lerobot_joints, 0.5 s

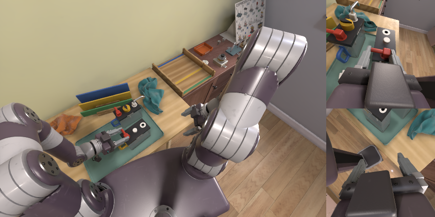R joints 50 0 38 130 48 42 -165, 243 -233 1131, 20 54 -82, 94 -35 0, 94. L joints 19 23 62 105 -84 -64 -11, 328 70 1065, 31 -84 -45, -94 -35 0, 53. Torso joints 888. Base. Camera 5 -25 1749, 49 -19 -85, -36 -93 0
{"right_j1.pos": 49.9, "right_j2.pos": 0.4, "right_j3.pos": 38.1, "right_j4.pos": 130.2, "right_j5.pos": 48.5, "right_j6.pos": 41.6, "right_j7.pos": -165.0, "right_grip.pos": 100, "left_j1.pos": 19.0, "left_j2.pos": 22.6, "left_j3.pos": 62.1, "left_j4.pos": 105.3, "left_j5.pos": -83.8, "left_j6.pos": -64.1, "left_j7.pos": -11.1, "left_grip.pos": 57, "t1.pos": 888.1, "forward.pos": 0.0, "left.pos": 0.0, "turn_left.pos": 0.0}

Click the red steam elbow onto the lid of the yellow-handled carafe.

{"right_j1.pos": 49.9, "right_j2.pos": 0.4, "right_j3.pos": 38.2, "right_j4.pos": 130.2, "right_j5.pos": 48.5, "right_j6.pos": 41.5, "right_j7.pos": -165.0, "right_grip.pos": 100, "left_j1.pos": 19.1, "left_j2.pos": 23.8, "left_j3.pos": 62.5, "left_j4.pos": 104.2, "left_j5.pos": -83.7, "left_j6.pos": -64.2, "left_j7.pos": -11.5, "left_grip.pos": 46, "t1.pos": 888.2, "forward.pos": -0.2, "left.pos": 0.1, "turn_left.pos": 0.0}
